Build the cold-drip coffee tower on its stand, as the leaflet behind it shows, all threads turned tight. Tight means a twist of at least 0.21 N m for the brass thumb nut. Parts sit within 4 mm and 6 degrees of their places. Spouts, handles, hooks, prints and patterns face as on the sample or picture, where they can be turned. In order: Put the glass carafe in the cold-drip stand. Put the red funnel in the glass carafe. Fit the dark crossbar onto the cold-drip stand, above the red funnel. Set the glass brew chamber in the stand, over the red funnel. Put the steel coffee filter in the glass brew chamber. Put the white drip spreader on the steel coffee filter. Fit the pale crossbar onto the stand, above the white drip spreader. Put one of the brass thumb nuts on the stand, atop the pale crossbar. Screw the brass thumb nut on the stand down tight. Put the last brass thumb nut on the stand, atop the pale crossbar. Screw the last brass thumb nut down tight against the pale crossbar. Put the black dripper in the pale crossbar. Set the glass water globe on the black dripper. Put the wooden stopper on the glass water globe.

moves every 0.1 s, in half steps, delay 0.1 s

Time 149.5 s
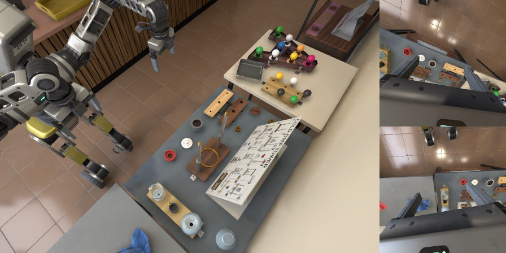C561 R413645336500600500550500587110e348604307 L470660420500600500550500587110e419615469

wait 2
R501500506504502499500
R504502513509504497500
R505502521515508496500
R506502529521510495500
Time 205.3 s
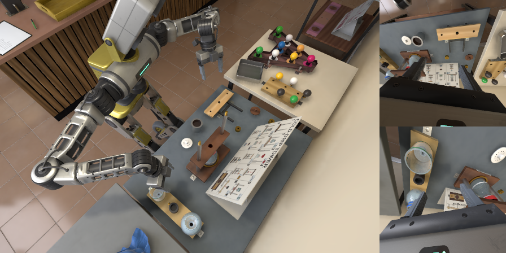C561 R473713306530595495520499598082e386661299 L523686423517594470587500549083e525665504

R460514486502536511500
R458514483504536511500
R459514479505538509500
R464512482505536509500
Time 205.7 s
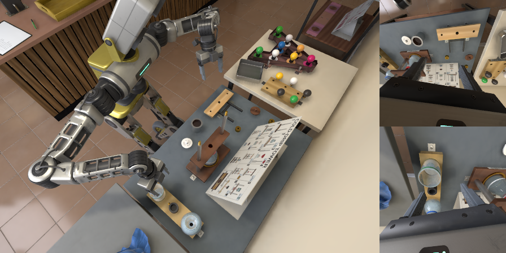C561 R465716302521597490546499589085e381663300 L523686423517594470587500549083e525665504

R472510487505534509500
R480510489503526507500
R483510489501516504500
R487510494502510502500
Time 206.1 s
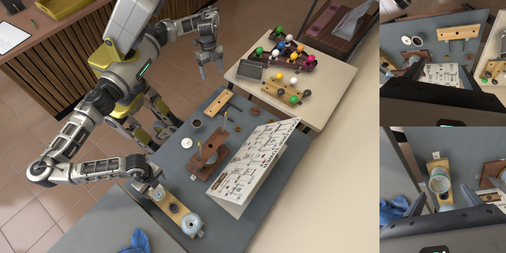C561 R460718300514598489563500578085e380663301 L523686423517594470587500549083e525665504

R492506497
R498502500500500500500
hold
hold
R500506500
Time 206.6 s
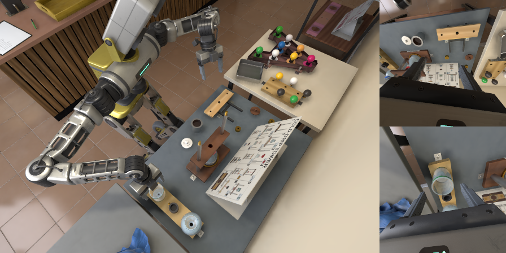C561 R459719299513599489564500577085e379663301 L523686423517594470587500549083e525665504

R502516498500500500497
R503532496
R505544497
R502550498
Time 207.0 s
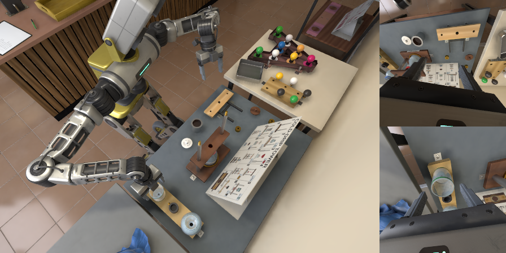C561 R459724299513599489564500577082e380664301 L523686423517594470587500549083e525665504

R504548499
R502536498
R502522498
R500510498
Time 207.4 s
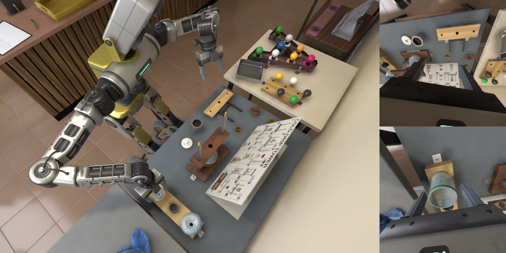C561 R460732299513599489564500577082e382664300 L523686423517594470587500549083e525665504

hold
hold
R500500500500500500460
R500500500500500500460
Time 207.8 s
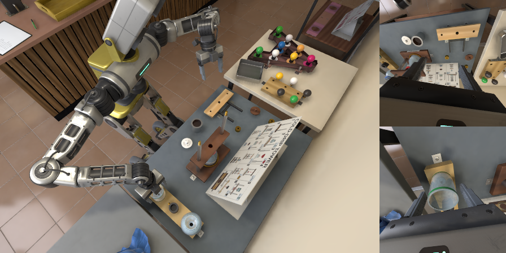C561 R460733298513599489564500577082e382664300 L523686423517594470587500549083e525665504

R500500500500500500460
R500500500500500500490
R500500500500500500490
R500500500500500500490
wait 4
R500488500
R500474500
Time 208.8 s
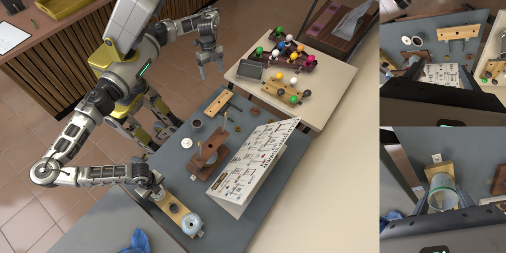C561 R460732298513599489564500577060e382664300 L523686423517594470587500549083e525665504

R500460500
R500450502
R504440511
R513436522
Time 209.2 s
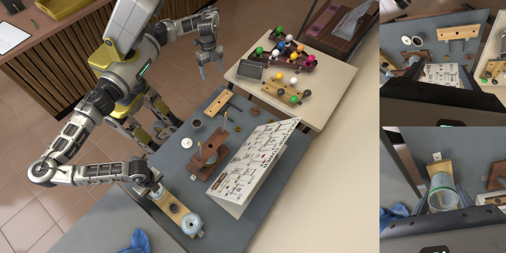C561 R460722299513599489564500577060e381663301 L523686423517594470587499549083e525665504

R529440547
R541448571
R552452581
R556454582e586468481
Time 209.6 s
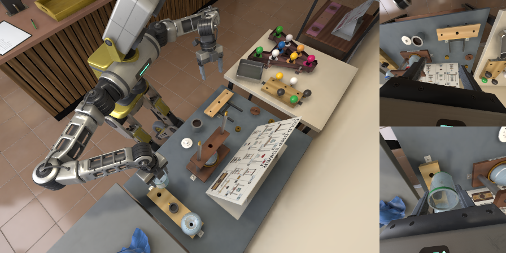C561 R466712310513598489564500577060e387661298 L523686423517594470587499549083e525665504

R558456580e597456489
R559454578
R559454578
R561454578
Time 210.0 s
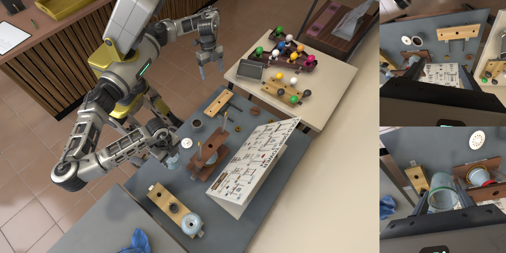C561 R480701329513599489564500577060e413651296 L523686423517594470587499549083e525665504

R565452575
R568452571
R571452564
R576452555e584460544
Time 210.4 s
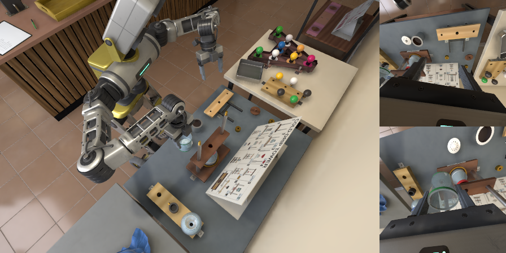C561 R492692343513599489564500577060e429645300 L523686423517594470587499549083e525665504

R587456528e572466544
R593466501
R584488479
R570510469
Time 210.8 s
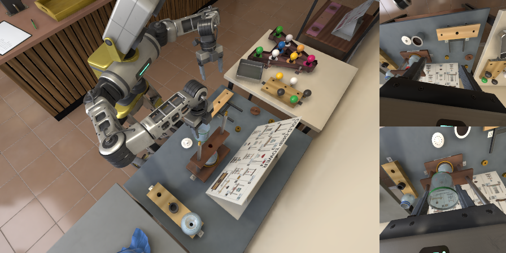C561 R513684347513599489564500577060e448639311 L523686423517594470587499549083e525665504

R543524472
R518526487
R505518497
hold
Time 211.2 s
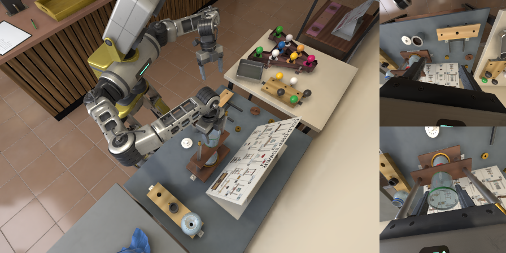C561 R519688344513599489564500577060e451642311 L523686423517594470587499549083e524665504

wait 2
R498502500
R500504500
R500508498
R500510498
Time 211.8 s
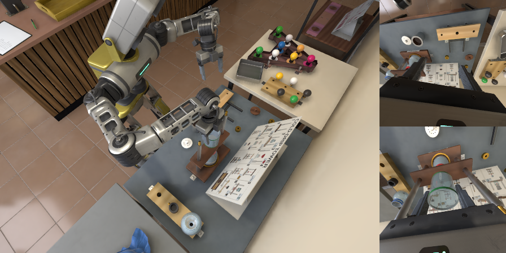C561 R519689344513599489564500577060e451642311 L523686423517594470587500549083e525665504

R498510500
R500510500
R500510500
R500510500
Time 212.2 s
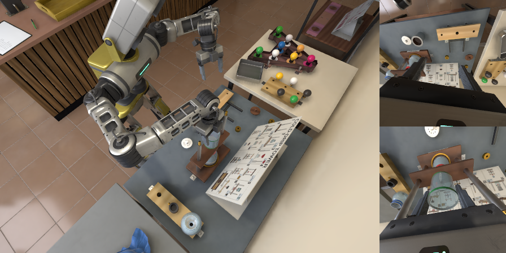C561 R519691344513599489564500577060e451643311 L523686423517594470587500549083e525665504

R500510500
R500510500
R500510500
R500510500
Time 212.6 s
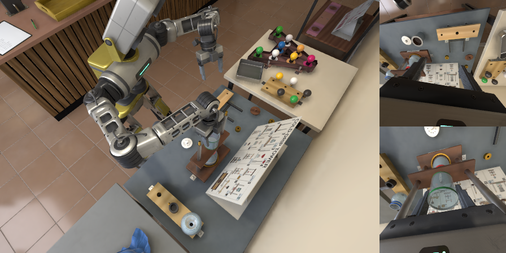C561 R519693344513599489564500577060e451644311 L523686423517594470587500549083e525665504

R500510500
R500510500
R500510500
R500510500
